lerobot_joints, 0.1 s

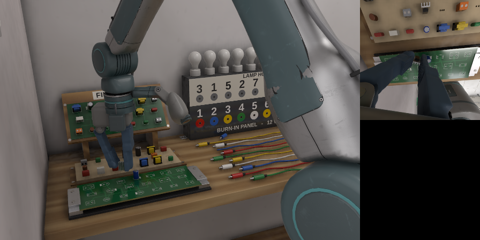R joints -2 26 108 0 46 -136, 543 13 56, 0 -1 -100, -66 -75 0, 15. Torso joints 41. Base. Camera -98 347 398, 75 -58 -32, -62 -78 -3
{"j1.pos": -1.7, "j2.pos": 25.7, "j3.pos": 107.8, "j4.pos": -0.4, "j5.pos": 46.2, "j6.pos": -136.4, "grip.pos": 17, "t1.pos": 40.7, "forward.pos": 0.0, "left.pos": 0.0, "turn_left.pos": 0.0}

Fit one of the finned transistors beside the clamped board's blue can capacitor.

{"j1.pos": -2.5, "j2.pos": 25.7, "j3.pos": 109.5, "j4.pos": -0.3, "j5.pos": 44.5, "j6.pos": -151.3, "grip.pos": 10, "t1.pos": 40.6, "forward.pos": -0.2, "left.pos": 0.0, "turn_left.pos": 0.0}
